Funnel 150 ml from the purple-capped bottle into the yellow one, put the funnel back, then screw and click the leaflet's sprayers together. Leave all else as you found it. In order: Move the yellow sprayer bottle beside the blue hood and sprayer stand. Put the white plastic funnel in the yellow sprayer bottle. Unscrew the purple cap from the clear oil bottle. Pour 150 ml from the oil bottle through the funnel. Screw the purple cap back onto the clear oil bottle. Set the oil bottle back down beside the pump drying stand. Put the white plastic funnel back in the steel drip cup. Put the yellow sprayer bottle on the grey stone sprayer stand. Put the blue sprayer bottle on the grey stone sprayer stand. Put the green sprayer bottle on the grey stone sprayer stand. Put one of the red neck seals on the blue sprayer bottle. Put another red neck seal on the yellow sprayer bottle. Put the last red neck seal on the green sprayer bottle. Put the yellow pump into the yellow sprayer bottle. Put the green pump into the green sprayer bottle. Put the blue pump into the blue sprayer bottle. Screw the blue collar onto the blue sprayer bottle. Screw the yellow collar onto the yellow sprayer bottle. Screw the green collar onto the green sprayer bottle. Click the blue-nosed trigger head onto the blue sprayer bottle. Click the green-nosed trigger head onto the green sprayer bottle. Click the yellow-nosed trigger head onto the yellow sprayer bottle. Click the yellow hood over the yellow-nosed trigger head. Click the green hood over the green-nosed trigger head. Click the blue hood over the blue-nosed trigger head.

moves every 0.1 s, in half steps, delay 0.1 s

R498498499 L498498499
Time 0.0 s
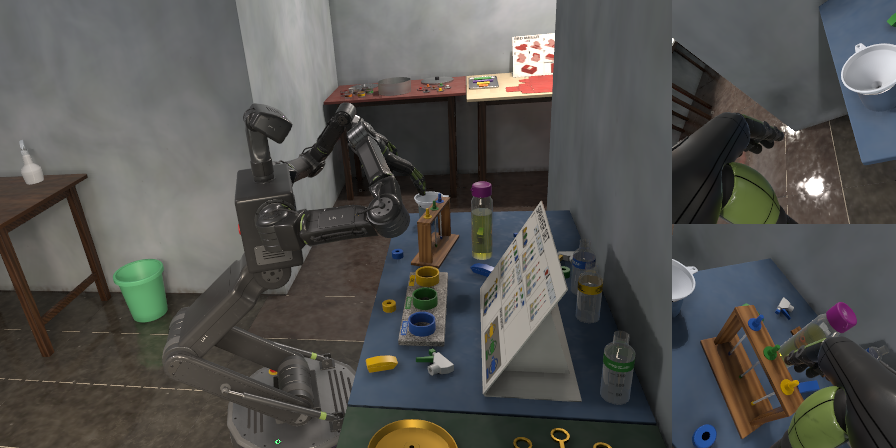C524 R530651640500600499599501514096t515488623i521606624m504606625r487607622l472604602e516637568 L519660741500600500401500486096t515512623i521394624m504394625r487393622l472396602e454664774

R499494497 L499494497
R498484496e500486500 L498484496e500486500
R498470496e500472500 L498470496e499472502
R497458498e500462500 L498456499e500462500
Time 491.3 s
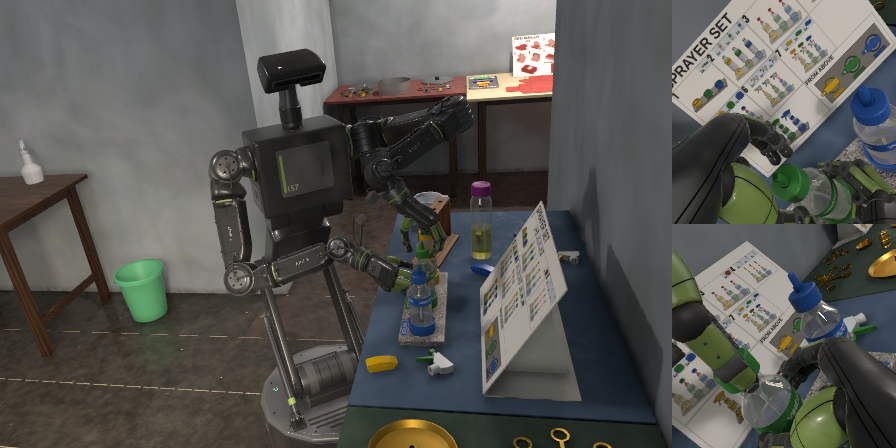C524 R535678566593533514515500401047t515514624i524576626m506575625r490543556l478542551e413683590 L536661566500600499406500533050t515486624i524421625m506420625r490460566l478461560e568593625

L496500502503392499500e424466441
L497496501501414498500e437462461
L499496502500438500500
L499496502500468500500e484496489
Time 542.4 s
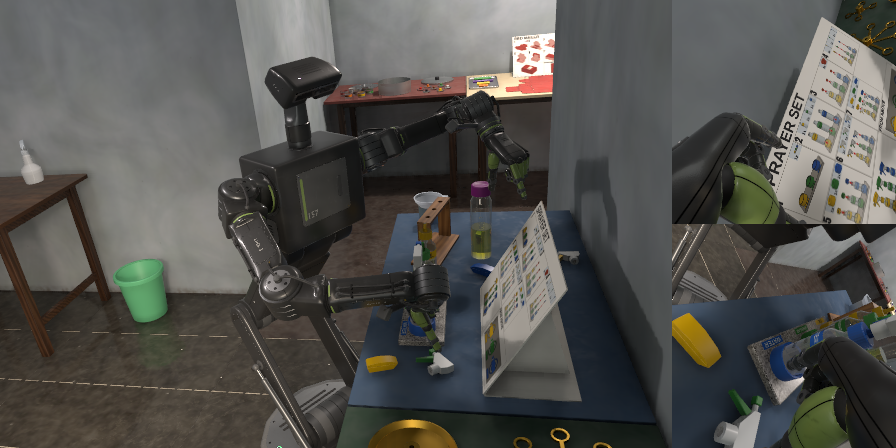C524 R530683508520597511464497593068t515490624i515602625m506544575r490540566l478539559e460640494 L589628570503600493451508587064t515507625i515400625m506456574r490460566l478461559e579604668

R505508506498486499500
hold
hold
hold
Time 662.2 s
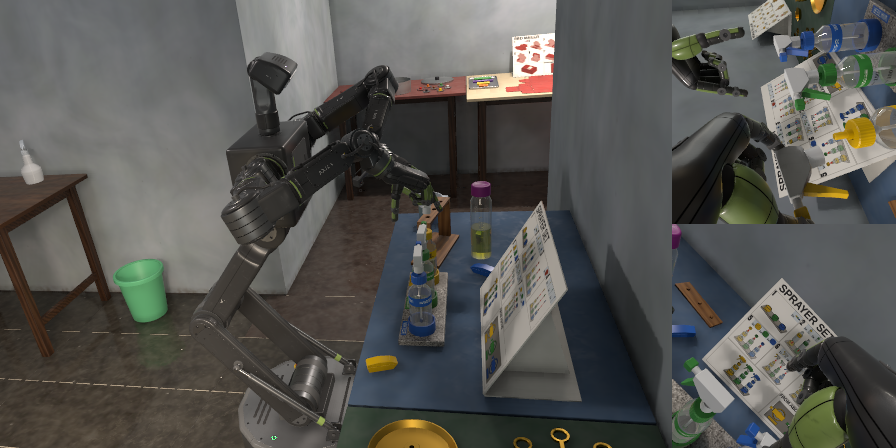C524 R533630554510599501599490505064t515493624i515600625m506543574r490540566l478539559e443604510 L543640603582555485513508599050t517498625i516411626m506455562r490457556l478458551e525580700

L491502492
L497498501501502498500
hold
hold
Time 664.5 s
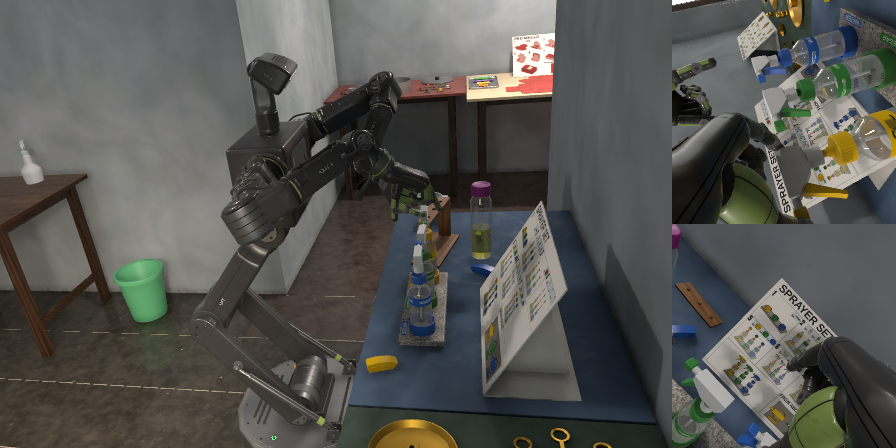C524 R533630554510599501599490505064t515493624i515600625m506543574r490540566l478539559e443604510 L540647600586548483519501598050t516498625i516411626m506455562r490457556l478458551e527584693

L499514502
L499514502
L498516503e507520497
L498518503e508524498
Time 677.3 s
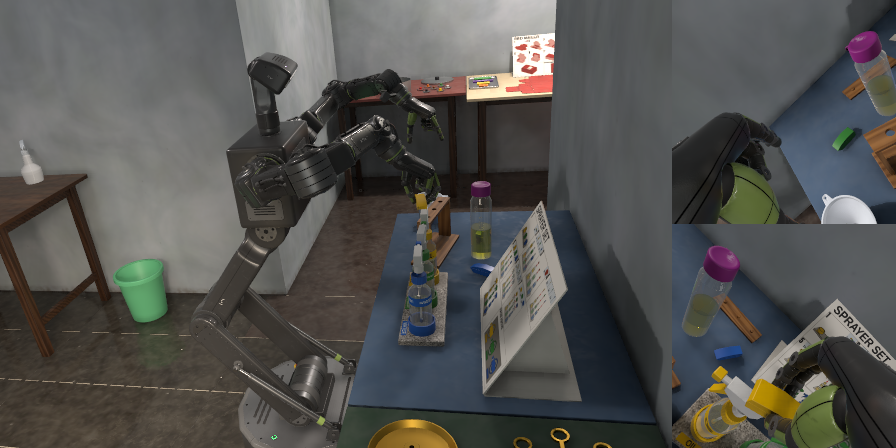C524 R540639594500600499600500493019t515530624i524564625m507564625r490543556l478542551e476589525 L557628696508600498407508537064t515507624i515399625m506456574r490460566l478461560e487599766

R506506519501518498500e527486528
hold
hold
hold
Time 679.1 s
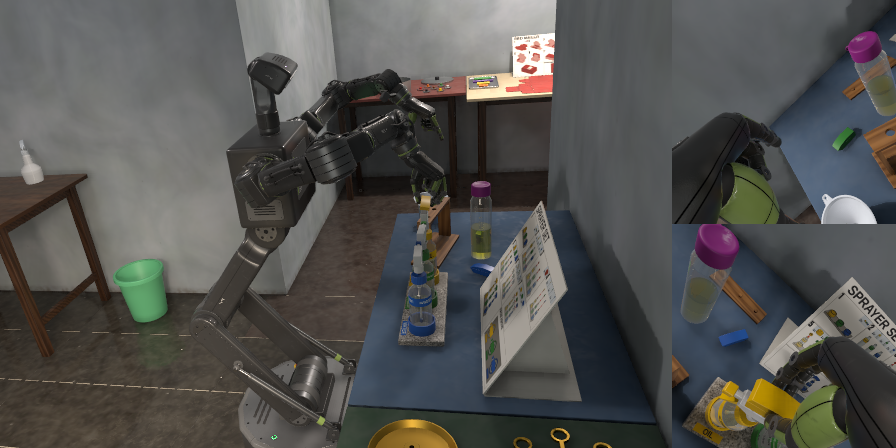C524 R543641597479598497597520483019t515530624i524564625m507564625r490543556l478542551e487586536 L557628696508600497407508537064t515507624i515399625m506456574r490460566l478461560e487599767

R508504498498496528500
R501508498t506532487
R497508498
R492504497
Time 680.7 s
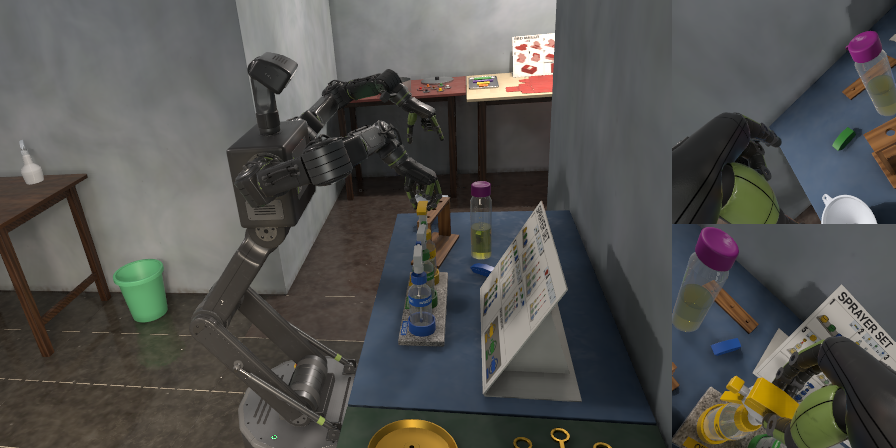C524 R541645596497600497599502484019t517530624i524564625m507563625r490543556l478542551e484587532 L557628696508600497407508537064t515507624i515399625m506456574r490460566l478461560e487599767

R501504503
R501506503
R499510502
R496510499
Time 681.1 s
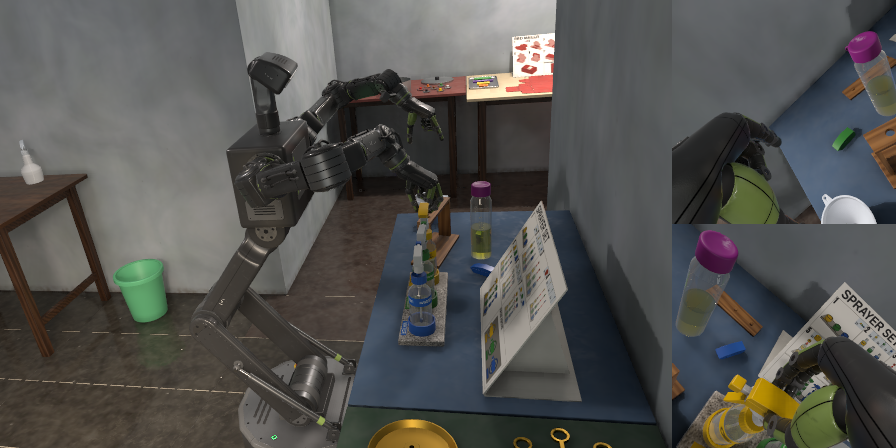C524 R541647597498600500599502484019t517530624i524564625m507563625r490543556l478542551e483589531 L557628696508600497407508537064t515507624i515399625m506456574r490460566l478461560e487599767

R497512498
R497512498
hold
R498498499500500500500
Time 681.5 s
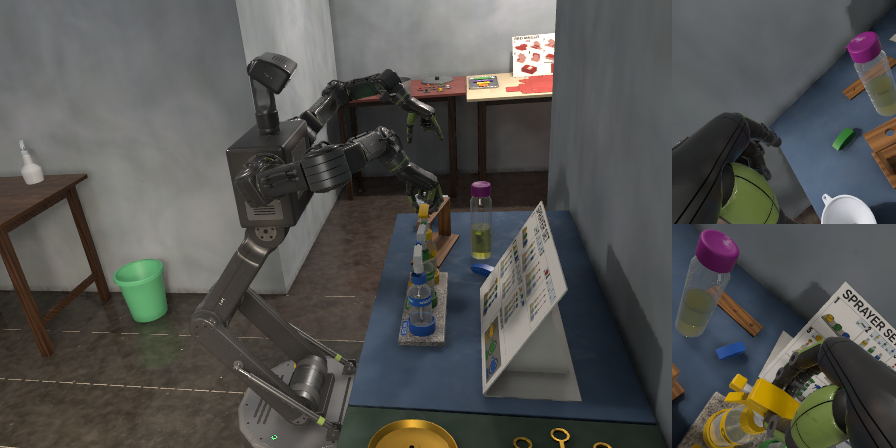C524 R541647597499600500599501484019t517530624i524564625m507563625r490543556l478542551e484590531 L557628696508600497407508537064t515507624i515399625m506456574r490460566l478461560e487599767

Rt502532486m498486494
hold
hold
hold
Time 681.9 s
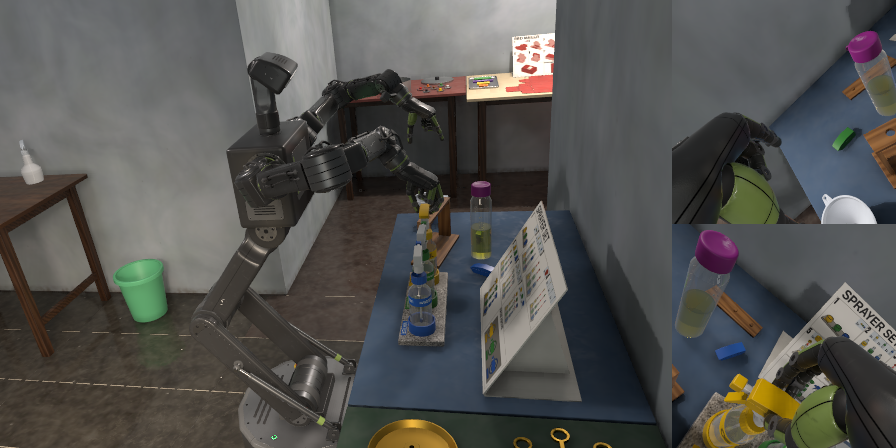C524 R542647597499600500599501484019t516530624i524564625m506563625r490543556l478542551e484589531 L557628696508600497407508537064t515507624i515399625m506456574r490460566l478461560e487599766

R497500498
hold
hold
Lt500501500i502499500m499500507
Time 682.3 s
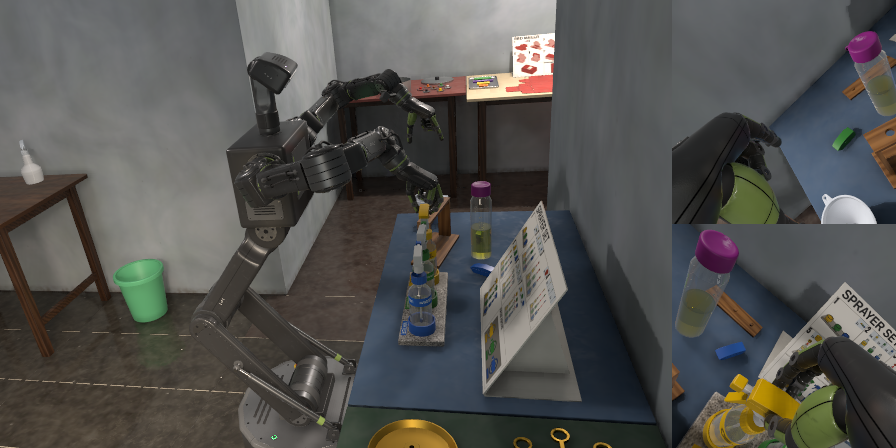C524 R542647597499600500599501484019t516530624i524564625m505563625r490543556l478542551e484589530 L557628696508600497407508537064t515507624i515399625m506456574r490460566l478461560e487599767

Lt500503500i505497500m499495526
Lt500504499i507496499m499470544
Lt500504499i507496499m499448541
Li504497499m501447523
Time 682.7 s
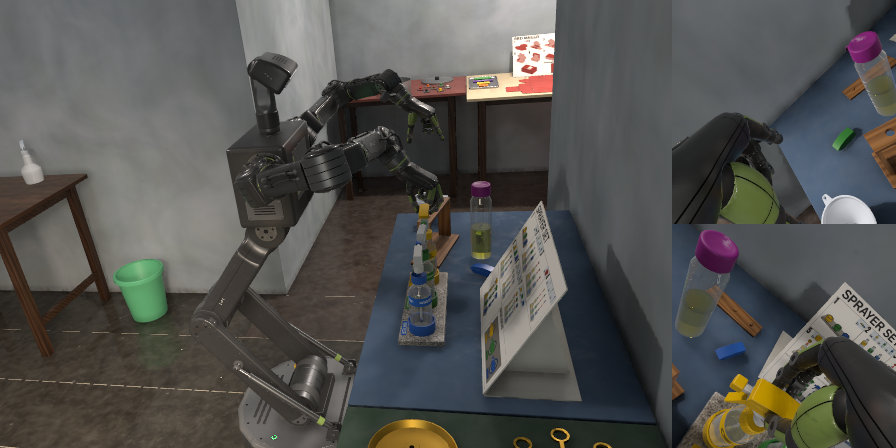C524 R542647597499600500599501484019t516530624i524564625m505563625r490543556l478542551e484589530 L557628696508600497407508537071t515510624i520397625m505450602r490460566l478461560e487599767

Lm503465506
Lm502484500
hold
R496500499t501522492i498488496m500490496
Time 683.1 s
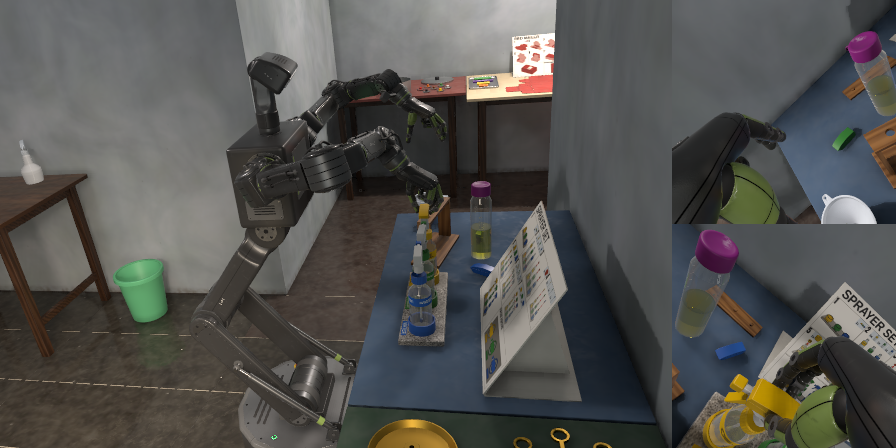C524 R542647597499600500599501484019t516530624i524564625m505563625r490543556l478542551e484589530 L557628696508600497407508537096t515512623i523397625m506396626r490460566l478461560e487599767

R496500499502500501500t500505499i499497499m500498499
Rt500499500i500502500m500501500
Rt500497500i500504500m500504500
Rt500494500i501507500m500507500r500499501l500500501
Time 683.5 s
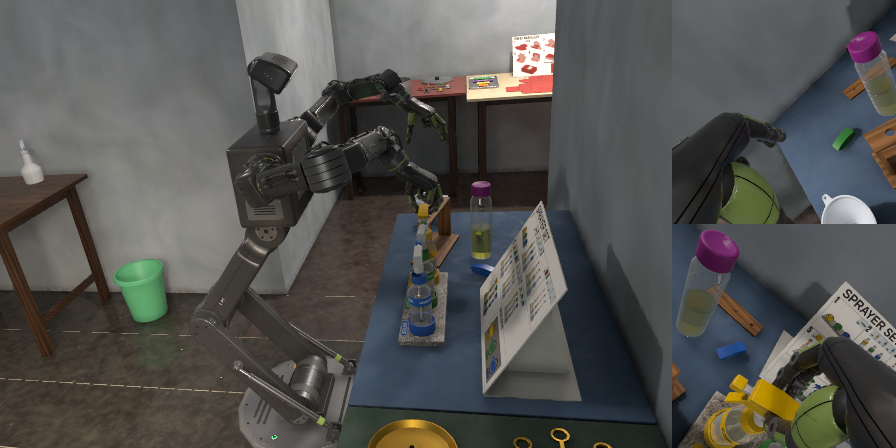C524 R541647597498600501599502484022t515528624i524565625m505564625r490543556l478542551e484590530 L557628696508600497407508537096t515512623i523397625m507394625r490460566l478461560e487599767

Rt500490500i500510500m500511500r500498504l500498504
Rt500493500i500506500m501507500r500499503l500499503
Rt500497500m501503500r500499506l501498505
R497494498i500499500l501500503
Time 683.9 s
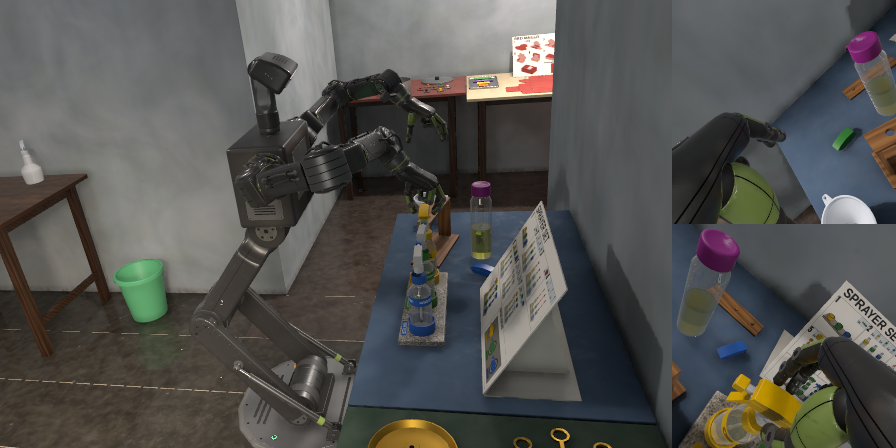C524 R541648597498600501599502484040t515520624i524574625m506574625r490541559l478540554e484590530 L557628696508600497407508537096t515512623i523397625m507394625r490460566l478461560e487599767

R497486498r500500504l500500503
R498476496r500500502l500500502
R496462485498498499500r500500502
R491452467499496497500l501500501
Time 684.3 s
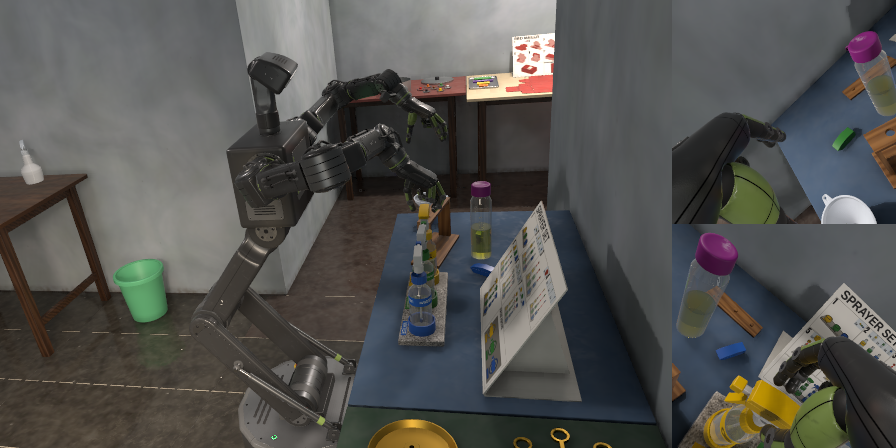C524 R541645597498600501599502484039t515519624i524574625m506574625r490541564l478540557e483589530 L557628696508600497407508537096t515512623i523397625m507394625r490460566l478461560e487599767

R483452437501492496500l501500501
R476458408500488493500r500499501
R472464389498484492500e392530435
R471468380498482492500l500499501
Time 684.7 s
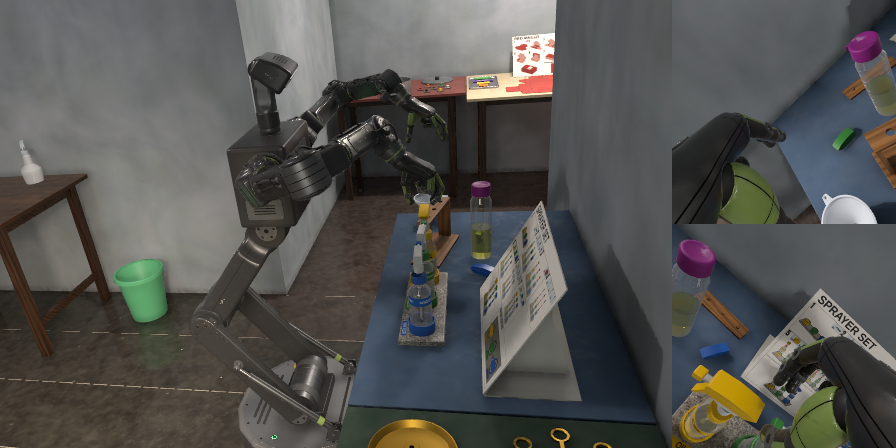C524 R539636584502600500599498490039t515519624i524573625m506574625r490541565l479540559e470590521 L557628696508600497407508537096t515512623i523397625m507394625r490460566l478461560e487599767

R473470387498484492500
R477474399500486493500
R483480430499490494500
R488488458498494496500
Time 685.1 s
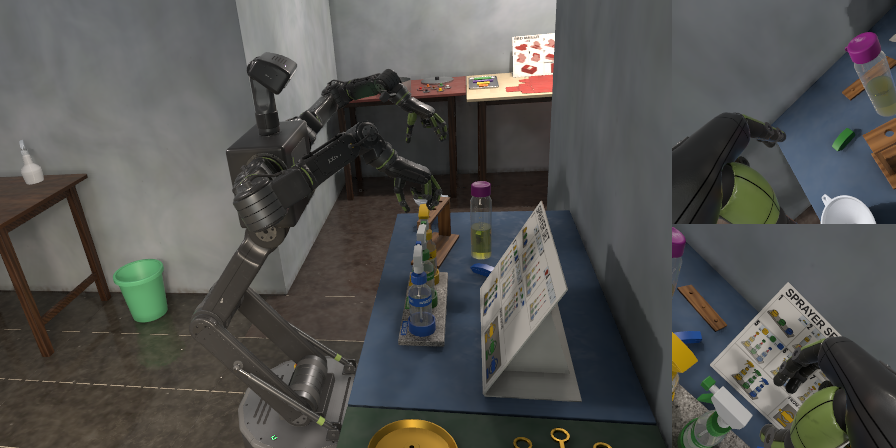C524 R534629560508600501600492502039t515519624i524573625m506574625r490540566l479539560e447600511 L557628696508600497408508537096t515512623i523397625m507394625r490460566l478461560e487599767

R495492482
hold
hold
hold
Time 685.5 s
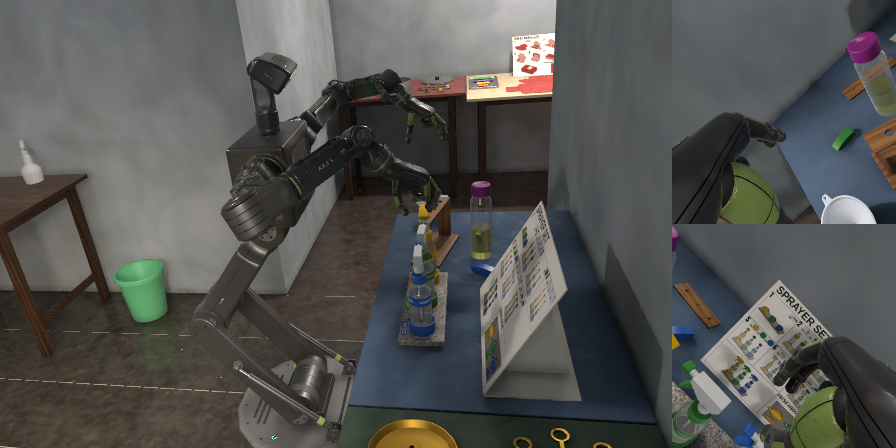C524 R533628554510600500599490505039t515519624i524573625m506574625r490540566l479539560e443602510 L557628696508600497407508537096t515512623i523397625m507394625r490460566l478461560e487599767

hold
hold
R496498502
hold
hold
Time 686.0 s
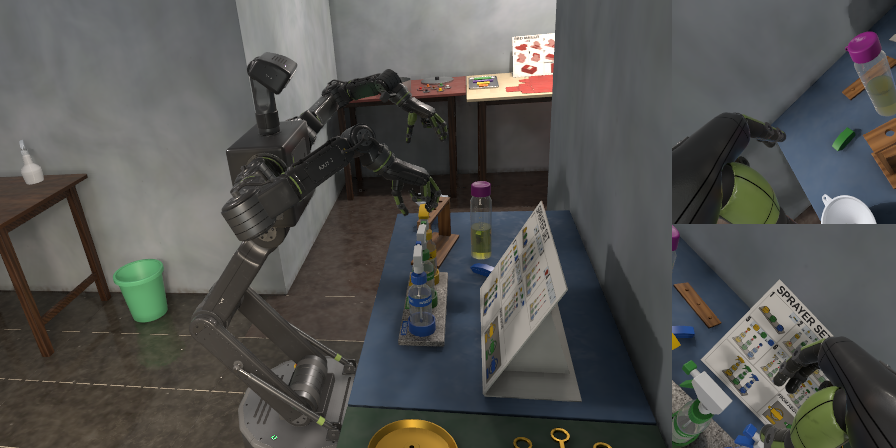C524 R533628555509600500599491505039t515519624i524573625m506574625r490540566l479539560e443602510 L557628696508600498407508537096t515512623i523397625m507394625r490460566l478461560e487599766

hold
B504497500
B512489499
B522480499
B531471499
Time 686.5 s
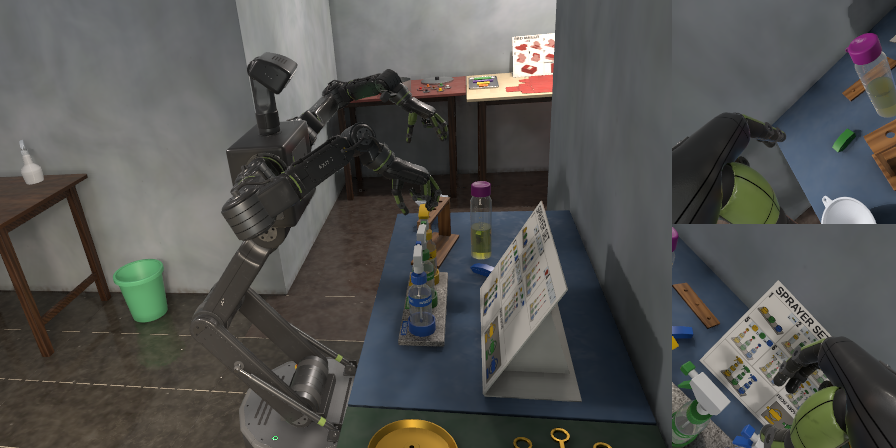C524 R533627554510600500599490505039t515519624i524573625m506574625r490540566l479539560e445602508 L558628695508600497408509537096t515512623i523397625m507394625r490460566l478461560e489599764

B538464498
B543460498
B545459498
B544460498
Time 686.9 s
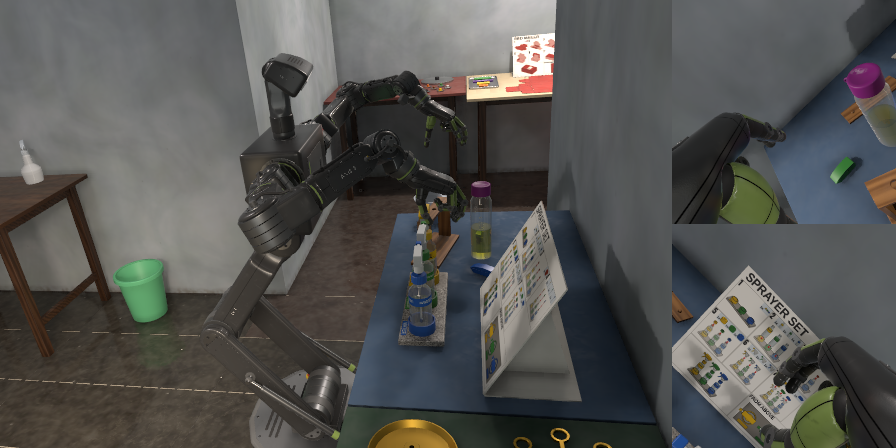C524 R547628534509600500599491504039t515519624i524573625m506574625r490540566l479539560e457602491 L572628676508600498408508538096t515512623i523397625m507394625r490460566l478461560e502599747

B540464498
B533470498
B525477498
B515486499
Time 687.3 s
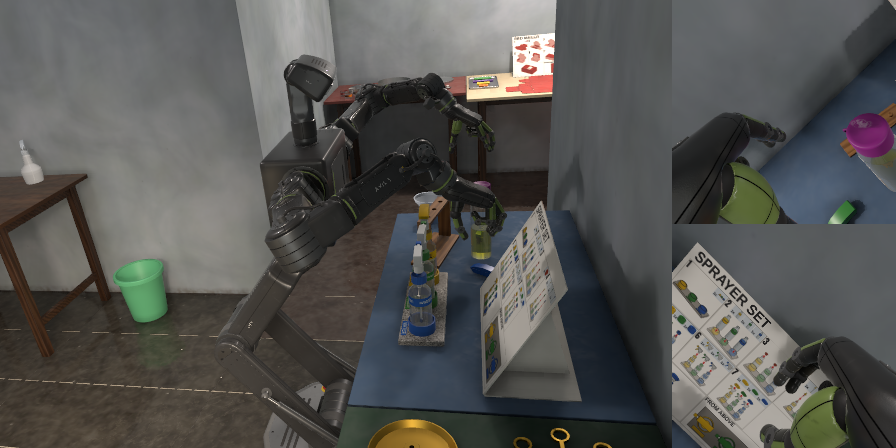C524 R561628515509600501600491503039t515519624i524573625m506574625r490540566l479539560e470602472 L587628656507600498408508538096t515512623i523397625m507394625r490460566l478461560e517599728

hold
hold
hold
hold
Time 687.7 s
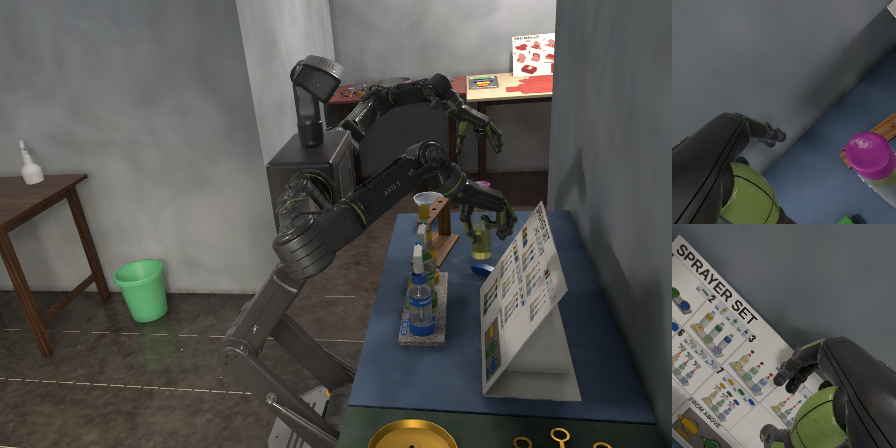C524 R563628511510600500599490503039t515519624i524573625m506574625r490540566l479539560e473602468 L589628652508600498408508538096t515512623i523397625m507394625r490460566l478461560e520600724

R505502493502500501500
R503502495
hold
hold
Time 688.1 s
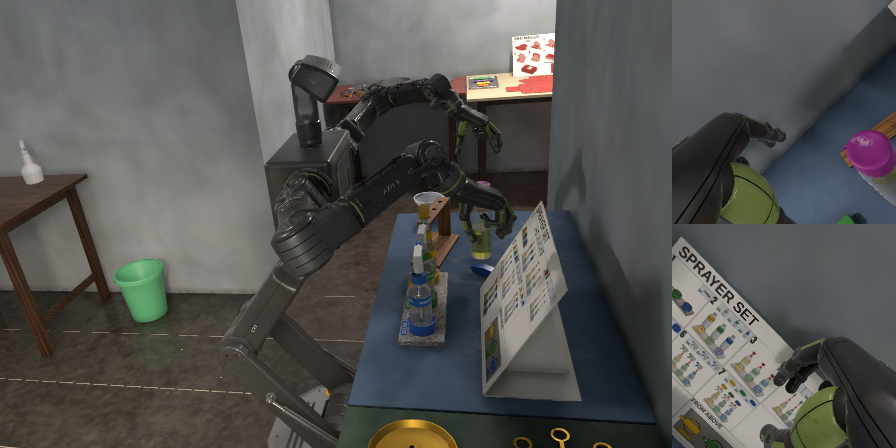C524 R564628511509600501600491503039t515519624i524573625m506574625r490540566l479539560e473602468 L590628652508600497408508538096t515512623i523397625m507394625r490460566l478461560e520599724

hold
L499512504503498499500t500492501i500507500m500508500
L503532507504494501500t500489501i500511500m500512500
L507562512509490501500t500485501i500511500m500512500
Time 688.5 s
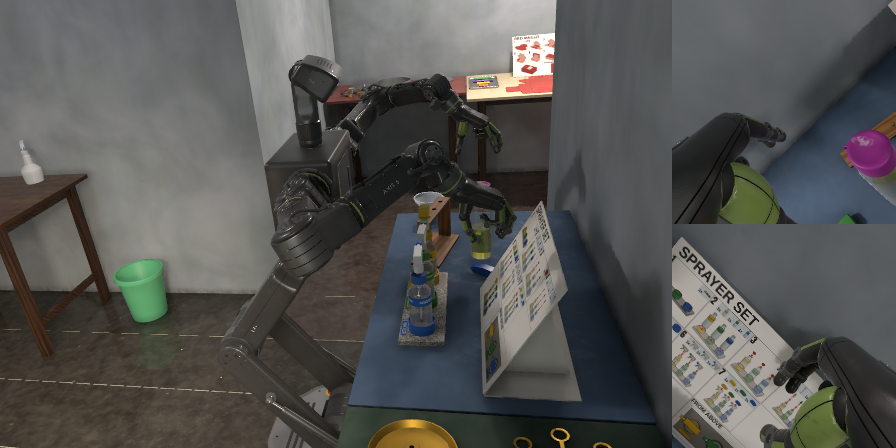C524 R563628511509600501600491503039t515519624i524573625m506574625r490540566l479539560e473602468 L590629653508600498408508538096t515510624i523398625m507396625r490460566l478461560e521599724

L510588517512486501500t500487500i500510500m500512500
L512608521514484500500t500487500i500512500m500512500
L513618523514482500500t500487500i500511500m500512500e521516490
L513622523516482501500t500489500i500511500m500512500e529512486
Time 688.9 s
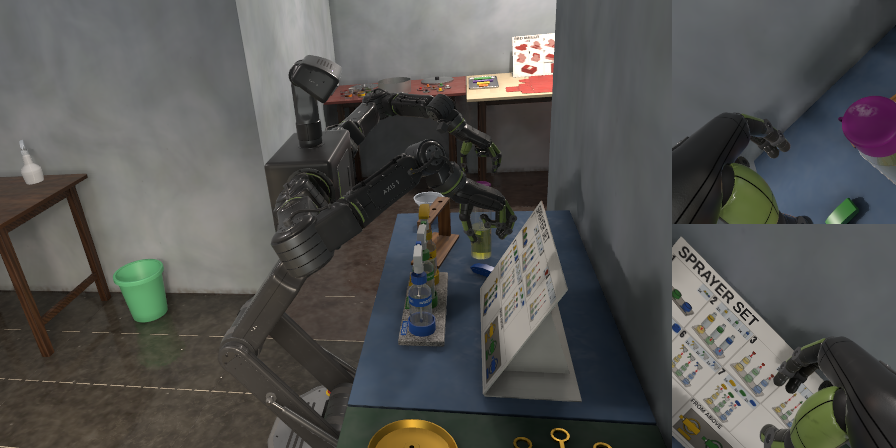C524 R564628511509600501600491503039t515519624i524573625m506574625r490540566l479539560e473602468 L592647656506600507404504529065t515493624i523414626m507412625r490460566l478461560e523603723

L514620522517482500500t500496500i500501500m500502500e538512480
L512612521517482500500t501484497i500508499m499507498r500499498l500499498e544514475
L511598520514484500500t500498500i500503500m500503500r500499500l501500500
L507572515510488500500t501484497i499511498m500511498r500500498l501500498
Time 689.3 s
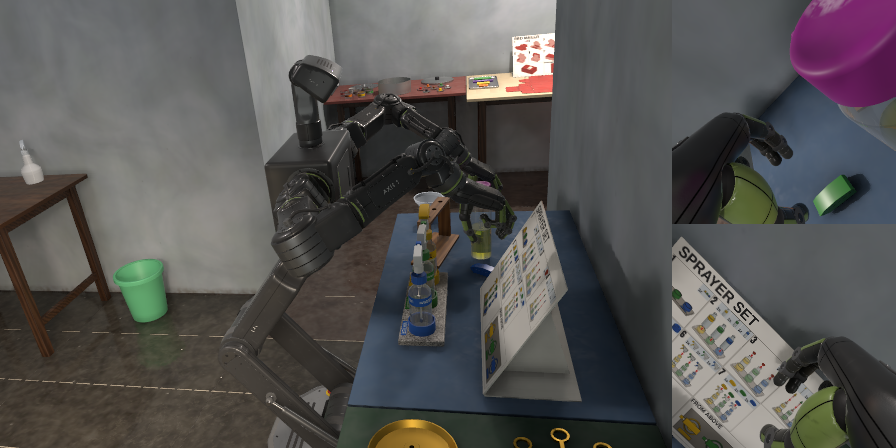C524 R564628511509600501600491503039t515519624i524573625m506574625r490540566l479539560e473602468 L595673662503598520401500516044t515481624i523423625m506421625r490460566l478461559e530606719

L503544509506494499500t499505501i500499500m500501501r500500501l500500501e518522488
L499518504e504520498
R497498501 Lm500496501l500500501
hold
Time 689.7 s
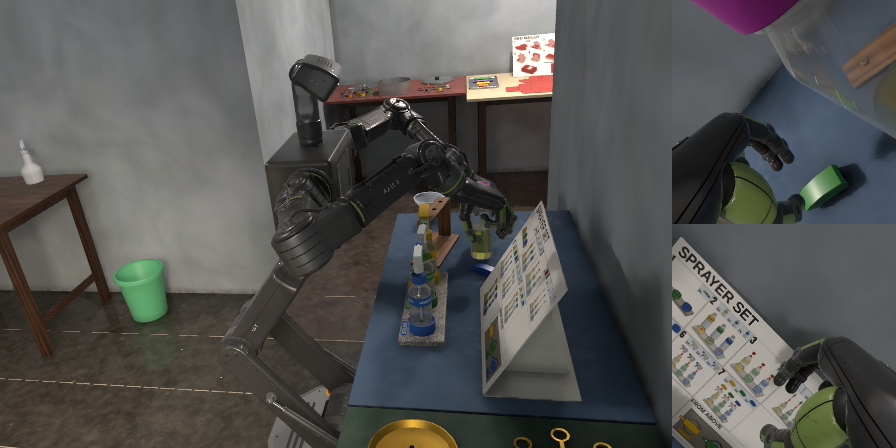C524 R564628511509600501600491503039t515519624i524573625m506574625r490540566l479539560e473602468 L597685664502597525401499510036t515477624i523427625m506427625r490460566l479461559e535610717

hold
L500498500
hold
L500498500
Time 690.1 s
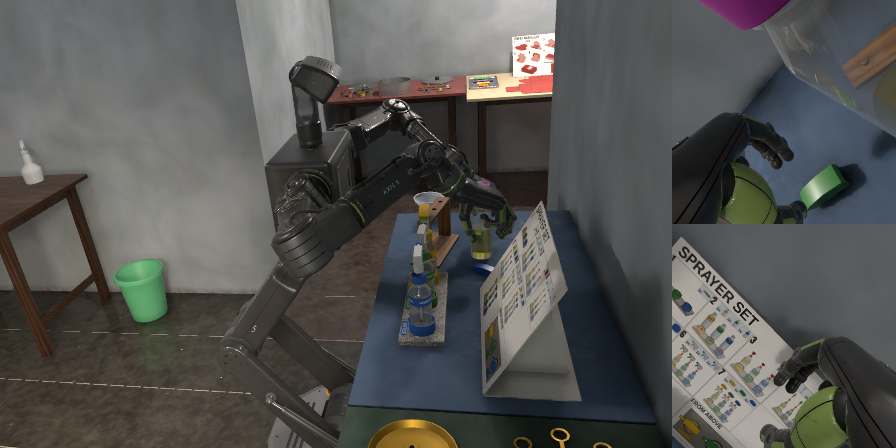C524 R564628511509600501600491503039t515519624i524573625m506574625r490540566l479539560e473603468 L597685664502597525401500510041t514480624i523425625m506425625r490459566l479461560e535610717

L499498497500498500500
hold
hold
L499498502
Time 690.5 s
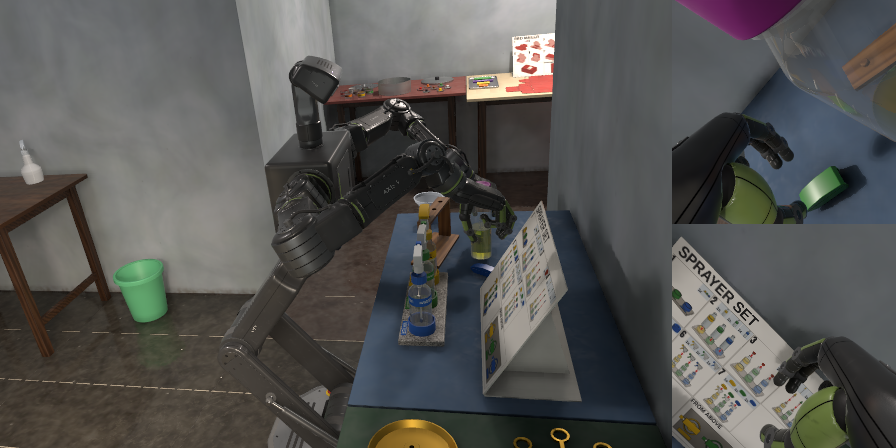C524 R564628511509600501600491503039t515519624i524573625m506574625r490540566l479539560e473603468 L597685664502597525400499509041t514481624i523425625m506425625r490459566l479461560e535610716

hold
L498504503
L498514503
L498530506
L500544507
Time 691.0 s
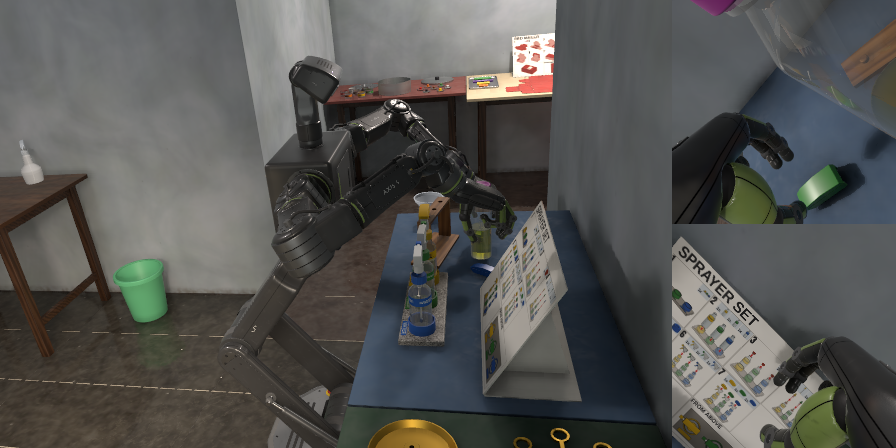C524 R564628511509600501600491503039t515519624i524573625m506574625r490540566l479539560e473603468 L597687664502597525400499509041t514481624i523425625m506425625r490459566l479461560e535611716

L500550507
L500548507
L498540506
L498526506e506506495
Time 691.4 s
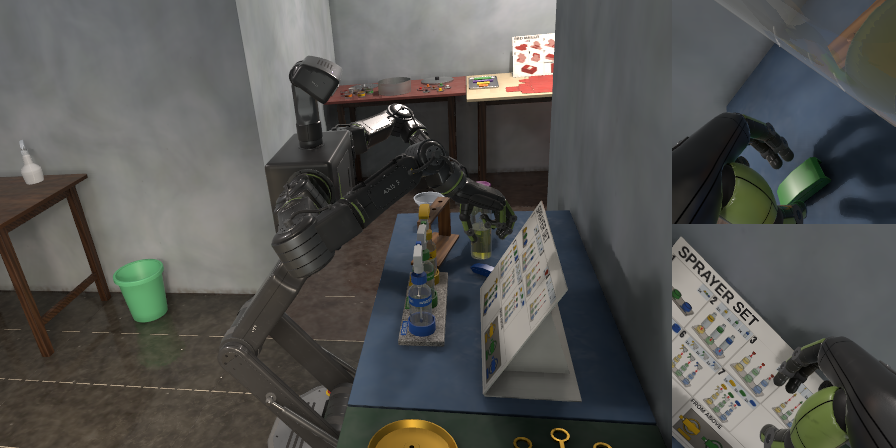C524 R564628511509600501600491503039t515519624i524573625m506574625r490540566l479539560e473603468 L597698666502597525400499509041t514481624i523425625m506425625r490459566l479461560e537615715

L498514503
hold
hold
hold
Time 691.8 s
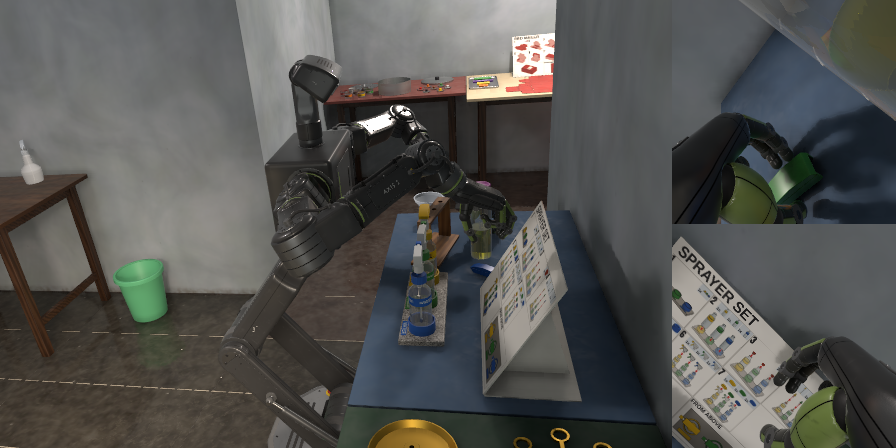C524 R564628511509600501600491503039t515519624i524573625m506574625r490540566l479539560e473602468 L597701666502597525400499509041t514481624i523425625m506425625r490459566l479461560e538616714

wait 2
Lt501488500i500511500m500512500
hold
Lt500488500i500512500m500512500
Lt500498499i500501500m500502499
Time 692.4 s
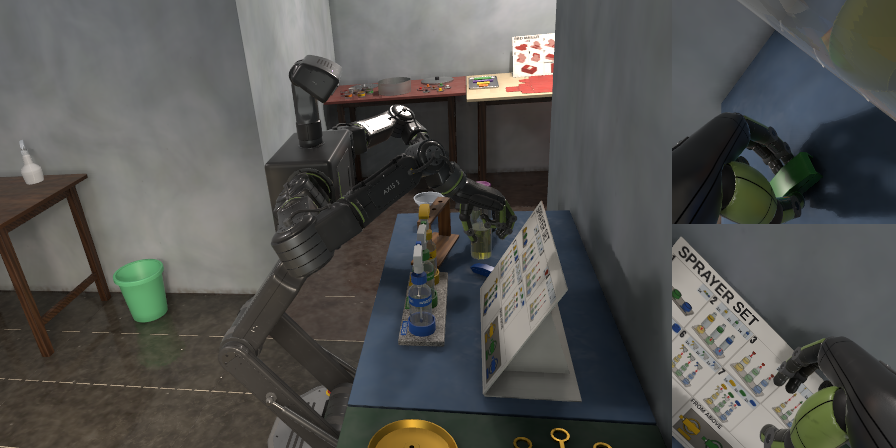C524 R564628511509600501600491503039t515519624i524573625m506574625r490540566l479539560e473602468 L597701666502597525400499509023t515472625i523434625m506435626r490459566l479461560e538616714

Lt501485495i499505498m500506497r500500498l500500498
Lt503473489i498511496m499511494r500500497
Lt504469487i498515495m499515493l501500497
Lt503471488r500500497
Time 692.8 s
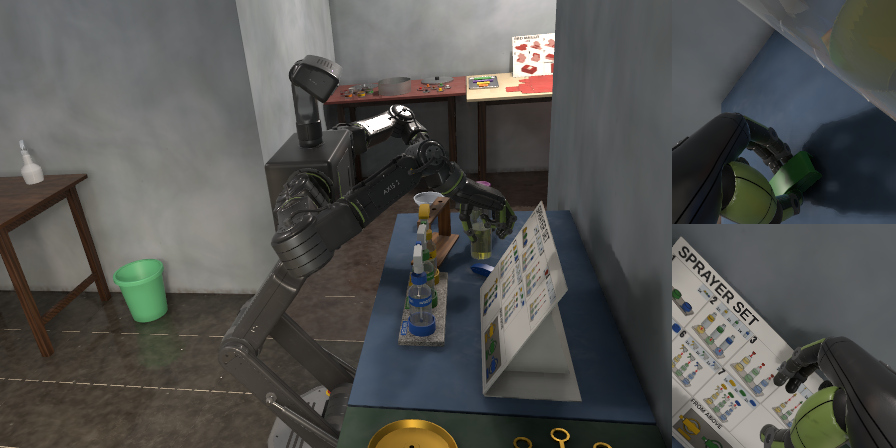C524 R564628511509600501600491503039t515519624i524573625m506574625r490540566l479539560e473602468 L597701666502597525400499509020t515469623i523435625m506435625r490459564l479461558e538616714

Lt503470488i498517494m499516493r500500497l501499498
Ll500500498
L497494501r500500497l500500498
L497488501
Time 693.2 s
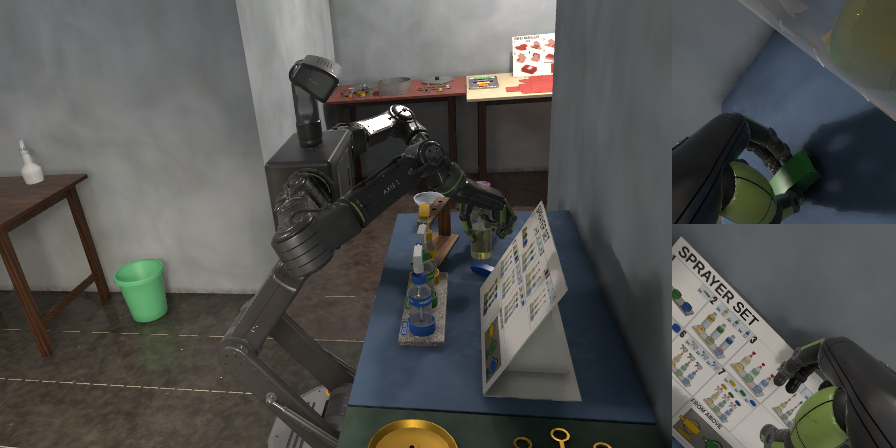C524 R564628511509600501600491503039t515519624i524573625m506574625r490540566l479539560e473602468 L597701666502597525400499509019t515469624i523435625m506436625r490460561l479460555e538616714

L498472499501502498500t503470487r500499497l500499498
L498452499502504501500
L495428494504508505500
L489404485507514507500r499499498l500499498e488460507
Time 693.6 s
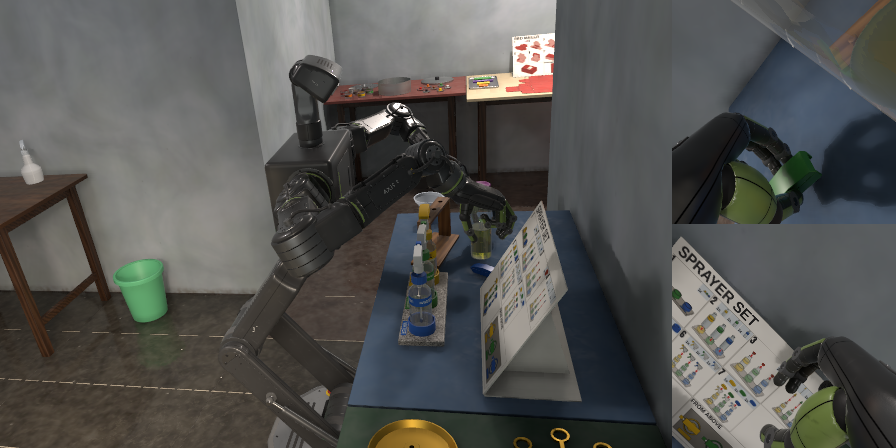C524 R564628511509600501600491503039t515519624i524573625m506574625r490540566l479539560e473602468 L597693666502596526401499511019t515469624i523435625m505436625r490459558l479460553e536614716

L484388474512522511500
L480380469514530515500
L479376466516534516500
L478374465518534517500e507444483
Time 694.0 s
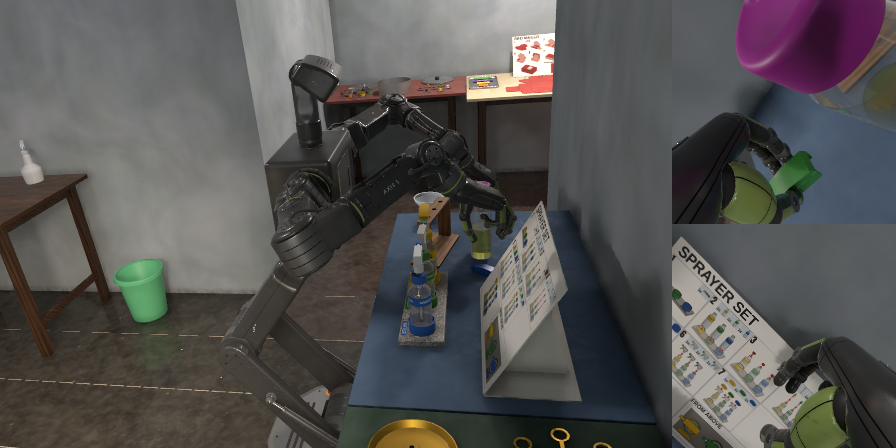C524 R564628511509600501600491503039t515519624i524573625m506574625r490540566l479539560e473602468 L594669661500594534405489529019t515469624i523435625m505436625r490458556l478459551e534605717

L478376465518534517500e511438474
L479374464518534517500e513440470
L478374465516534519500e512436465
L478376465516534519500
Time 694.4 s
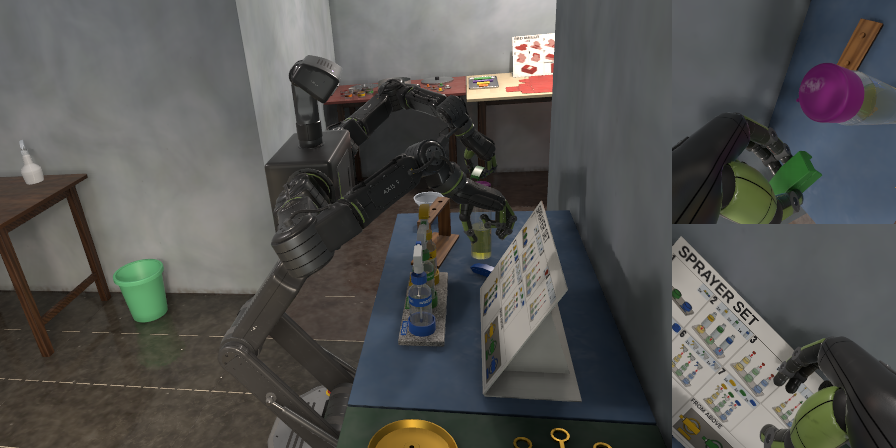C524 R564628511509600501600491503039t515519624i524573625m506574625r490540566l479539560e473602468 L589642654499589546418473550019t516469624i523435625m505436625r490458556l478459551e535593713

L474384460515534517500t502470487r500499500
L468396451513536516500
L458420437512542518500
L446452419508548520500e521460444
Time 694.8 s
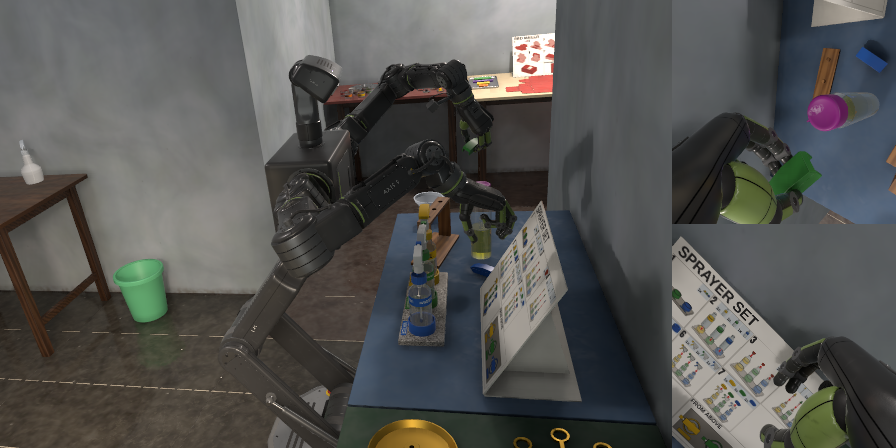C524 R564628511509600501600491503039t515519624i524573625m506574625r490540566l479539560e473602468 L583619645502583555438458566019t515469624i523435625m505436625r490458556l478459551e538580704

L438478407504552519500e524468441
L432492398502556521500e528476434
L428500393501558523500e533482428
L430502394500556522500e534488422
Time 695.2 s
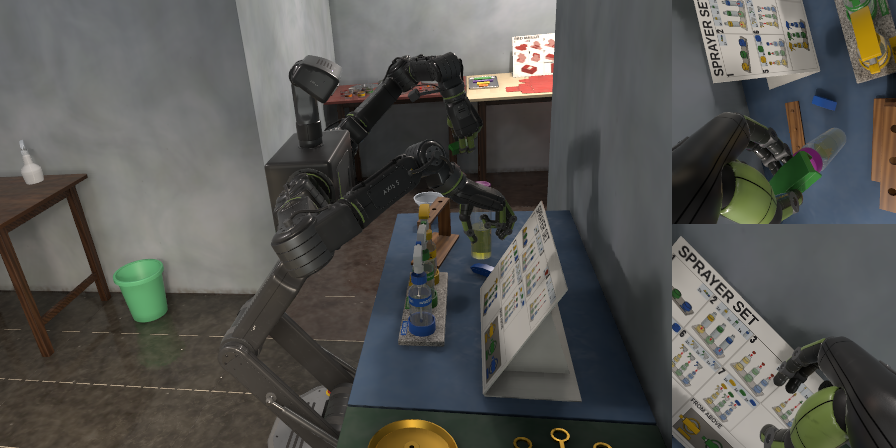C524 R564628511509600501600491503039t515519624i524573625m506574625r490540566l479539560e473602468 L570614624512582555477448582019t515469624i523435625m505436625r490457556l478459551e543573691

L430502394500556522500e533492413
L428502393500556522500e532496403
L431502399500556522500e528504406
L437504408497556522500e525512410
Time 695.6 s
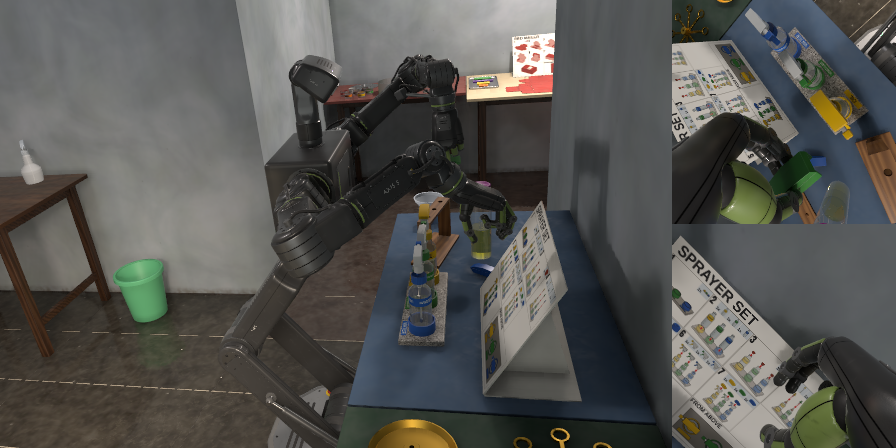C524 R564628511509600501600491503039t515519624i524573625m506574625r490540566l479539560e473602468 L556615600522585549521447582019t515469624i523435625m505436625r490457556l478459551e550571672

L449512426493556522500e524526429
L460522448488556518500e524538454
L472528466483554518500e527548475
L479532478480554518500e527554485
